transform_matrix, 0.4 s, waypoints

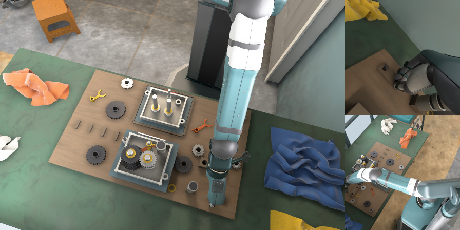R 746 209 44, 0 0 -100, 96 27 0, 3, tips 15 36 125, 24 54 126, 7 53 126. Base. Camera 864 81 858, -38 -13 -92, -38 93 3
matrix: -0.270 0.963 -0.001 0.746 0.963 0.270 0.001 0.209 0.001 -0.001 -1.000 0.044; gripper: 0.003; thumb: 0.015 0.036 0.125; index: 0.024 0.054 0.126; middle: 0.007 0.053 0.126
base: 0.000 0.000 0.000

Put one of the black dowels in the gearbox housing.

matrix: -0.272 0.962 -0.003 0.744 0.962 0.272 0.003 0.208 0.004 -0.002 -1.000 0.058; gripper: 0.000; thumb: 0.016 0.046 0.122; index: 0.023 0.051 0.124; middle: 0.006 0.051 0.123
